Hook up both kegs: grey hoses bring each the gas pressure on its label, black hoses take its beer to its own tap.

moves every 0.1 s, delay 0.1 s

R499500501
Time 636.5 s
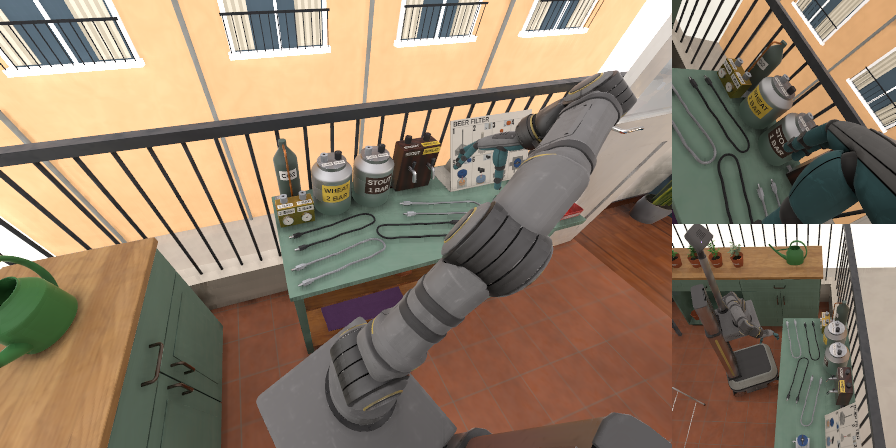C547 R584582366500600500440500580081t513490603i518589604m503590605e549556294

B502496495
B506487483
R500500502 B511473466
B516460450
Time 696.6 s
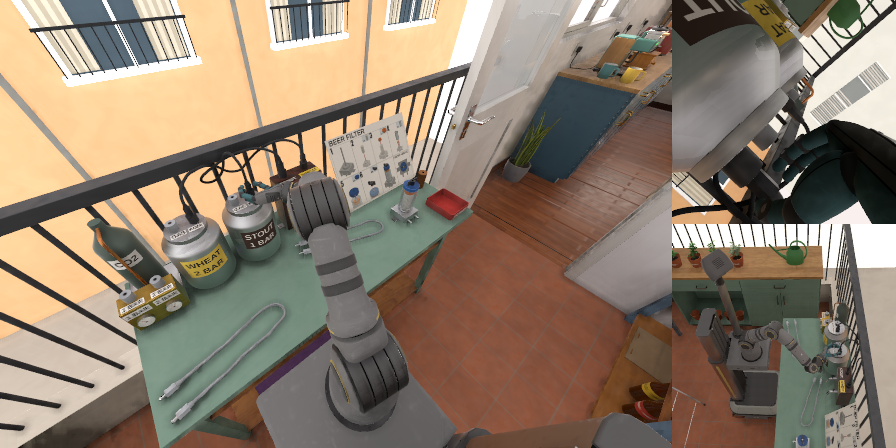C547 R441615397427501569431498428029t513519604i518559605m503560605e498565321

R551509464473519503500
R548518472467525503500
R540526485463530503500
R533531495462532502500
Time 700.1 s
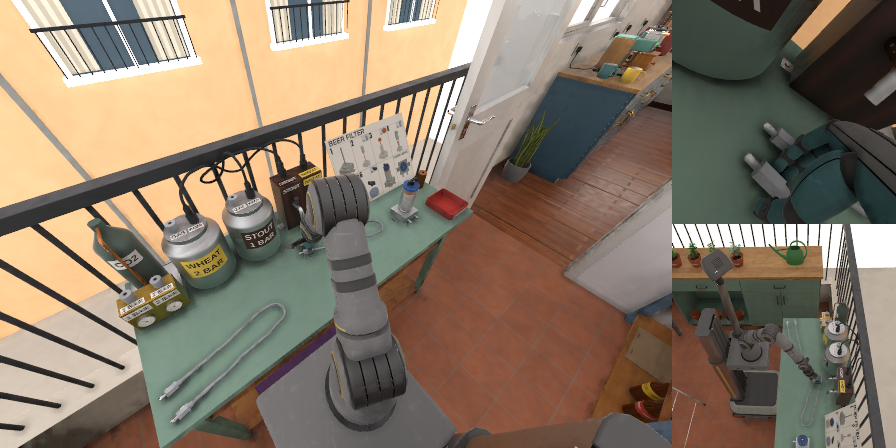C547 R480677385504599485472516595027t513520604i517559605m504559605e504565323

Rt500504500i500495500m500495500
Rt500504500i500495500m500495500
Rt500504500i500495500m500495500
Rt500499500i500501500m500495500
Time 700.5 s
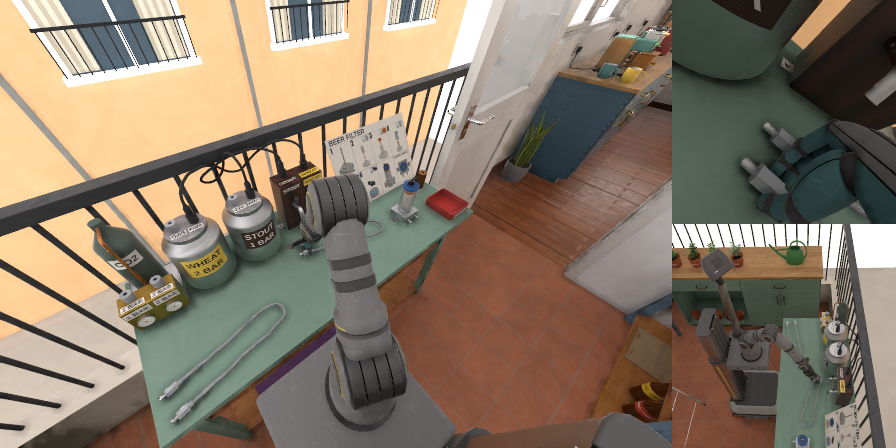C547 R480677385504599485472516595016t512524605i517553606m504552605e504565323

Rt501505499i500496499m500499500
Rt501514496i500492497m500498498
Rt502521492i500487495m500496497
Rt502522492i499487495m500494497
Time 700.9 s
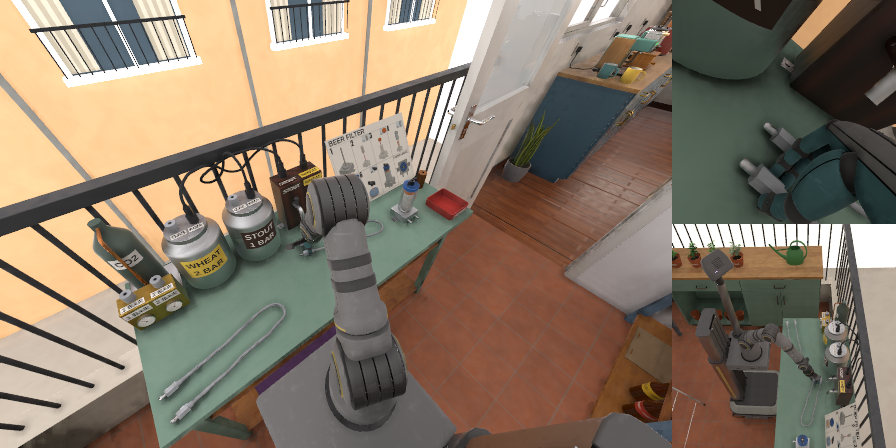C547 R480677385504599485472516595014t513525605i518551605m503550605e504565323

R500501501i499487495
hold
hold
hold
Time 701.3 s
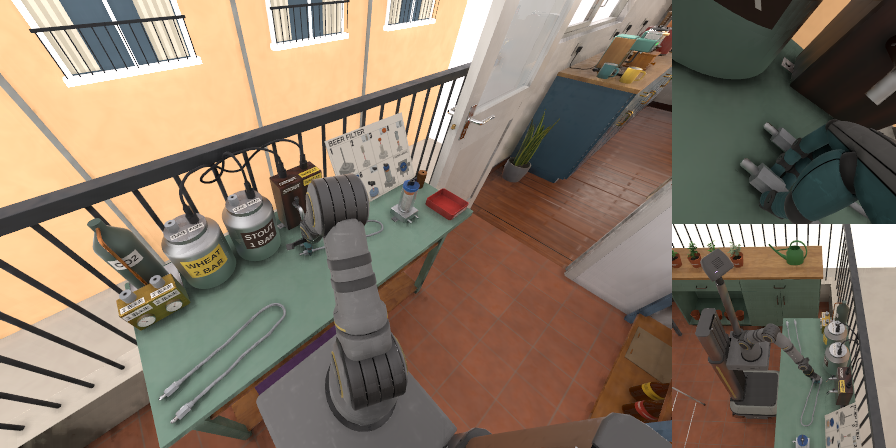C547 R480677385504599485472516595012t512526604i518551605m503550605e504565323

R500484499501500500500
R501465498503500500500
R501440499506500500500
R501423501508500500500
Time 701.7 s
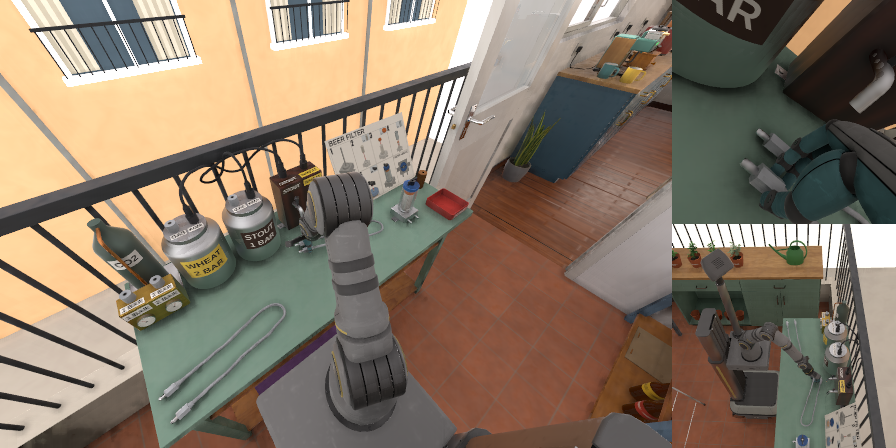C547 R480670385504599487472514595012t512527604i518551605m503550605e505562320

R500412505509500500500
R499408509510500500500
R499407511511500500500
R498406512511500500500
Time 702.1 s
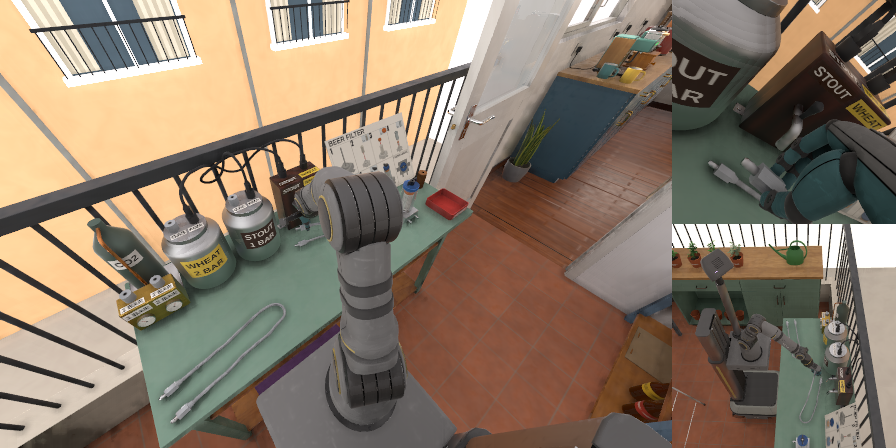C547 R480641387504600498472503596012t512527604i518551605m503550605e510551305

R499406510511500501500
R499406509511500502500
R500406508511499504500
R500406508511499505500
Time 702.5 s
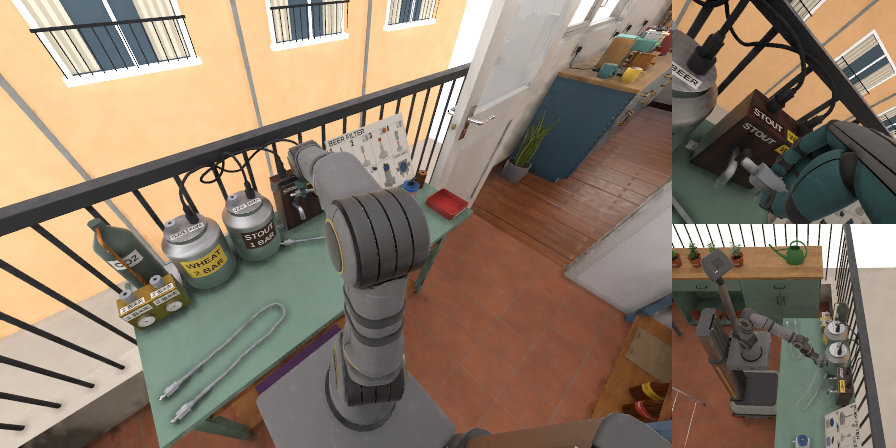C547 R480609391503599512473490596012t512527604i518551605m503550605e513546291

R501407508512498507500
R501407508513497508500
R501407507515496509500
R500408505517496509500
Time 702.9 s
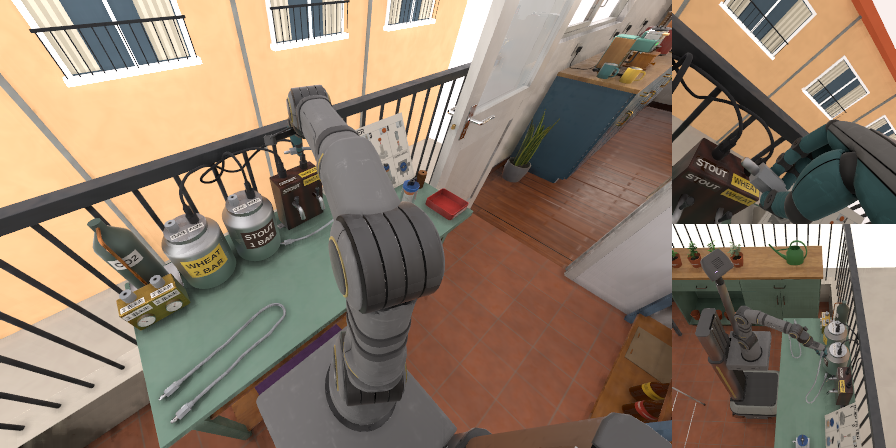C547 R480577394494596526472474592012t512527604i518551605m503550605e514545284

R498408501518495509500
R495409496519494509500
R490411487519492509500
R485414478519491509500
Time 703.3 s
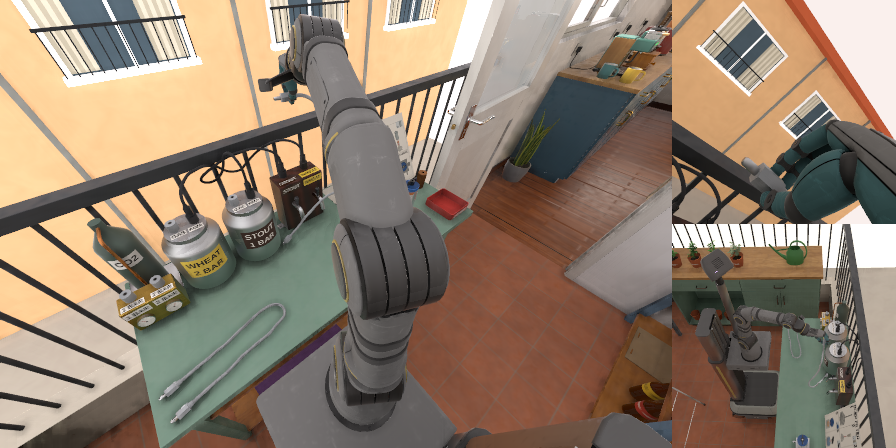C547 R478545395482588544470452583012t512527604i518551605m503550605e515545283

R480417469519489509500
R476421462518488509500
R474429460517488509500
R475438461516489508500
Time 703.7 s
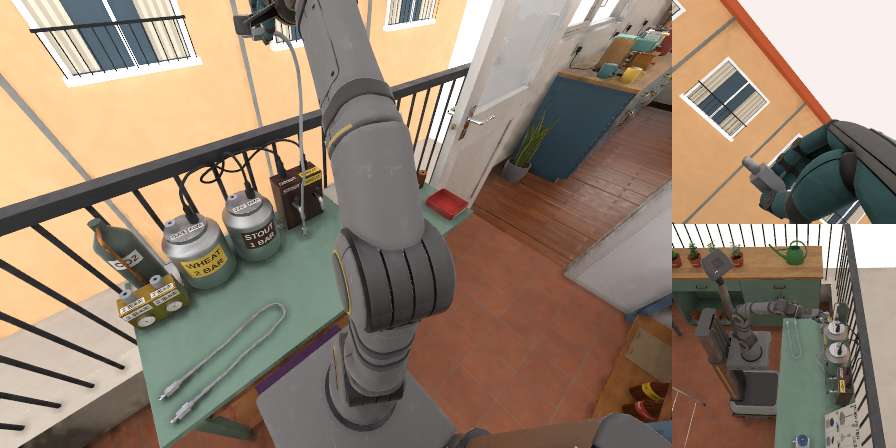C547 R471516384467574559466433566012t512527604i518551605m503550605e515545280

R480451467513491507500
R485464474510492506500
R491478485
hold
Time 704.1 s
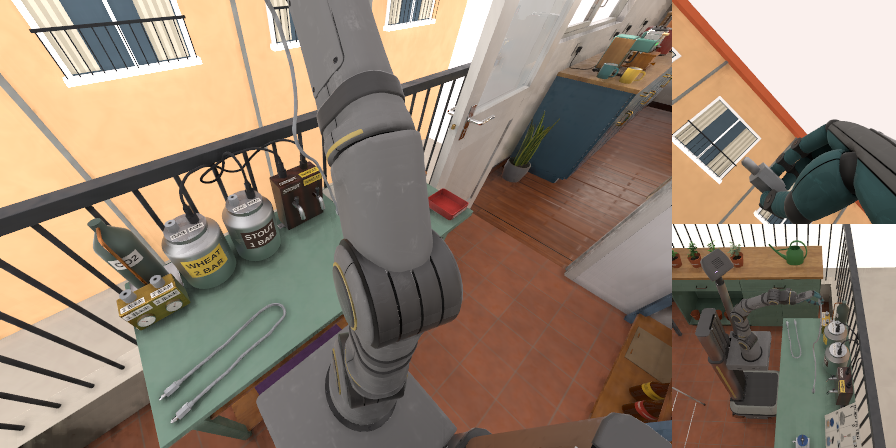C547 R464500373455562565466421552012t512527604i518551605m503550605e515545277

hold
hold
R500500501501500500500
hold
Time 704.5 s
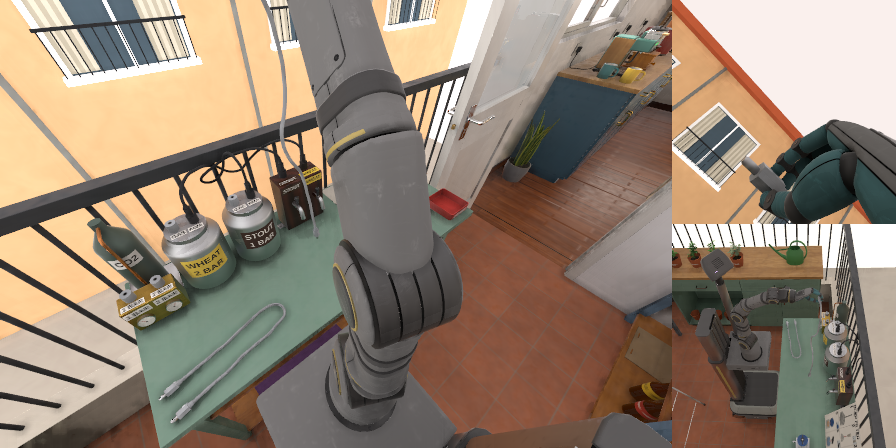C547 R463498372454561565466420550012t512526604i518551605m503550605e515545277

hold
hold
hold
hold
